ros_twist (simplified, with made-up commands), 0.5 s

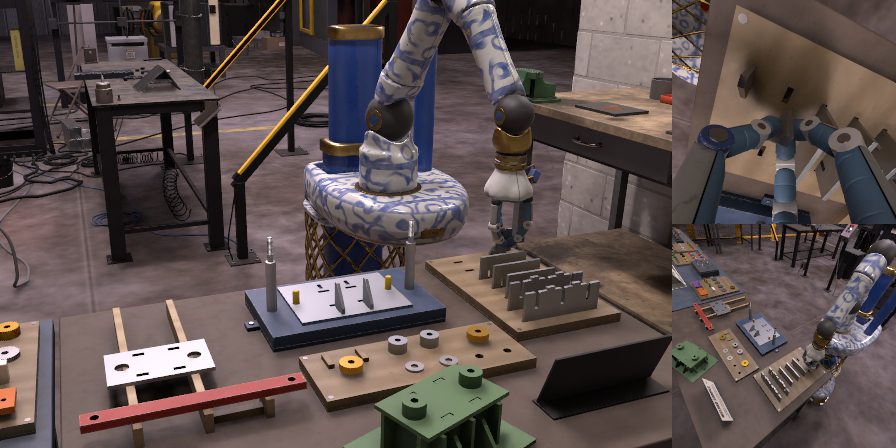R 432 88 892, 0 1 -100, 99 -11 0, 2, tips 0 -12 146, 6 5 145, -5 5 145. Base. Camera 1561 -680 1388, -89 32 -33, 34 94 0

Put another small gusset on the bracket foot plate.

twist: {linear: {x: -0.026, y: -0.199, z: 0.018}, angular: {x: 0.02, y: 0.02, z: -0.71}}
gripper: {position: 0.000}
thumb: {thumb_x: 0.000, thumb_y: 0.000, thumb_z: 0.000}
index: {index_x: -0.004, index_y: -0.002, index_z: -0.002}
middle: {middle_x: 0.000, middle_y: 0.000, middle_z: 0.000}
cmd_vel: {linear: {x: 0.000, y: 0.000}, angular: {z: 0.000}}
